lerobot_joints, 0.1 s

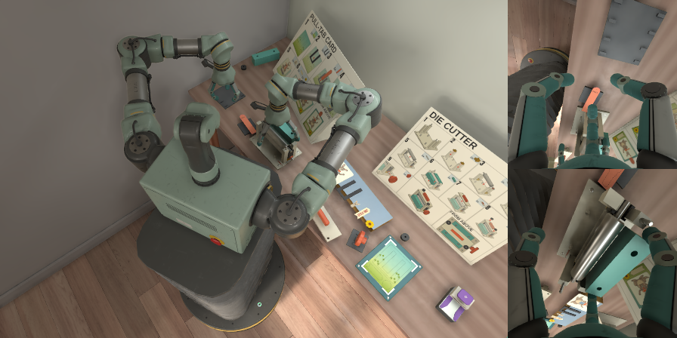R joints 102 15 -107 106 -109 89 -92, 435 -15 106, 0 -1 -100, 90 -43 0, 142, tips 0 -82 147, 73 42 144, -74 42 145. L joints 99 45 -100 102 -117 102 45, 501 240 129, 0 0 -100, 94 34 0, 62, tips 0 39 147, 34 -20 147, -34 -19 147. Torso joints 328. Base. Camera -246 -273 1110, 43 23 -87, 45 -89 -1
{"right_j1.pos": 101.9, "right_j2.pos": 14.6, "right_j3.pos": -106.7, "right_j4.pos": 106.0, "right_j5.pos": -108.5, "right_j6.pos": 88.7, "right_j7.pos": -91.9, "right_grip.pos": 100, "right_thumb_x.pos": 0.0, "right_thumb_y.pos": -81.9, "right_thumb_z.pos": 146.5, "right_index_x.pos": 72.9, "right_index_y.pos": 42.2, "right_index_z.pos": 144.4, "right_middle_x.pos": -74.0, "right_middle_y.pos": 42.0, "right_middle_z.pos": 144.9, "left_j1.pos": 98.9, "left_j2.pos": 44.9, "left_j3.pos": -100.1, "left_j4.pos": 102.3, "left_j5.pos": -116.8, "left_j6.pos": 102.3, "left_j7.pos": 45.0, "left_grip.pos": 44, "left_thumb_x.pos": 0.0, "left_thumb_y.pos": 39.1, "left_thumb_z.pos": 146.7, "left_index_x.pos": 33.9, "left_index_y.pos": -19.5, "left_index_z.pos": 146.7, "left_middle_x.pos": -34.0, "left_middle_y.pos": -19.5, "left_middle_z.pos": 146.6, "t1.pos": 328.3, "forward.pos": 0.0, "left.pos": 0.0, "turn_left.pos": 0.0}

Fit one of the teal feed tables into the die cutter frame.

{"right_j1.pos": 98.6, "right_j2.pos": 14.2, "right_j3.pos": -108.7, "right_j4.pos": 105.8, "right_j5.pos": -111.5, "right_j6.pos": 86.2, "right_j7.pos": -89.9, "right_grip.pos": 100, "right_thumb_x.pos": 0.0, "right_thumb_y.pos": -82.2, "right_thumb_z.pos": 145.7, "right_index_x.pos": 70.9, "right_index_y.pos": 42.1, "right_index_z.pos": 145.0, "right_middle_x.pos": -71.7, "right_middle_y.pos": 41.1, "right_middle_z.pos": 145.5, "left_j1.pos": 98.9, "left_j2.pos": 44.9, "left_j3.pos": -100.1, "left_j4.pos": 102.3, "left_j5.pos": -116.8, "left_j6.pos": 102.3, "left_j7.pos": 45.0, "left_grip.pos": 44, "left_thumb_x.pos": 0.0, "left_thumb_y.pos": 39.5, "left_thumb_z.pos": 147.2, "left_index_x.pos": 34.4, "left_index_y.pos": -19.4, "left_index_z.pos": 146.6, "left_middle_x.pos": -33.8, "left_middle_y.pos": -19.2, "left_middle_z.pos": 146.6, "t1.pos": 328.4, "forward.pos": 0.2, "left.pos": 0.2, "turn_left.pos": 0.0}
